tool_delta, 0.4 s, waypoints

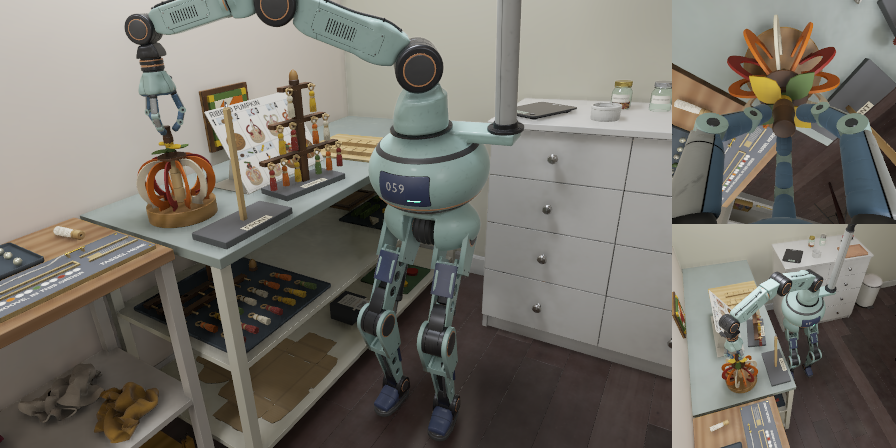R -482 267 1341, 1 100 0, 85 -1 -52, 30, tips 0 -23 146, 20 11 146, -20 12 147. Base. Camera 1283, -3 40 92, 100 7 0

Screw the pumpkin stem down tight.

R500500500500500477499t500500500i499500500m502499499
